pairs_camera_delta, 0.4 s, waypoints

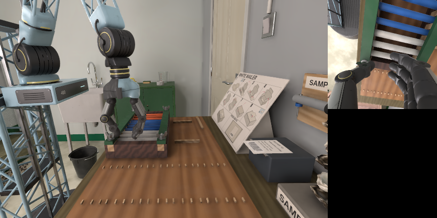R -128 71 579, 5 96 26, 99 -7 9, 38, tips 0 -32 176, 30 28 178, 0 29 178, -30 29 178. Camera 322, -5 -96 -27

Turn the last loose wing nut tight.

position x=-23 y=+9 z=-29 rotation rx=+0.1 ry=+0.0 rz=+0.0 grip=-2 thumb thumb_x=+0 thumb_y=+2 thumb_z=-1 index index_x=+0 index_y=+0 index_z=+0 middle middle_x=+0 middle_y=+0 middle_z=+0 ring ring_x=+0 ring_y=+1 ring_z=+0
